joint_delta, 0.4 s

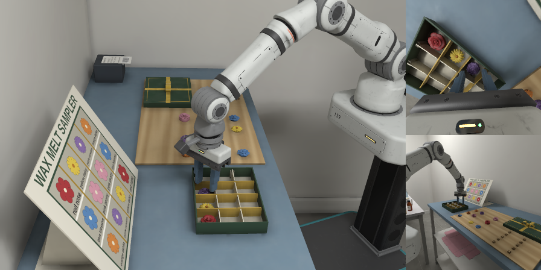R joints -11 56 70 0 55 -15, 722 127 48, -1 0 -100, 43 -90 0, 39. Torso joints 534. Base. Camera 1108 925 721, -36 -78 -51, -92 40 4

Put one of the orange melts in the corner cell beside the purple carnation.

R507476524500500498509 B500500500
